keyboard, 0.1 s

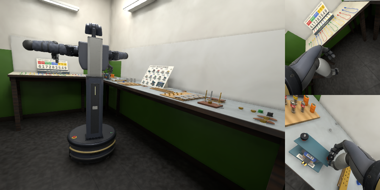R -505 95 2058, 0 100 1, 60 -1 80, 17, tips 14 31 124, 24 64 125, 6 62 124, -10 42 56, -22 42 51. L -1063 -2 1671, 0 100 0, 54 0 -84, 42, tips 15 -18 125, 24 -75 125, 6 -76 125, -10 -40 66, -21 -39 59. Base. Camera 1025, 2 19 98, 100 -8 0

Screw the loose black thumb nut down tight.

R> thumb 0 -2 0 index 0 3 0 middle 0 1 -1 L> x1
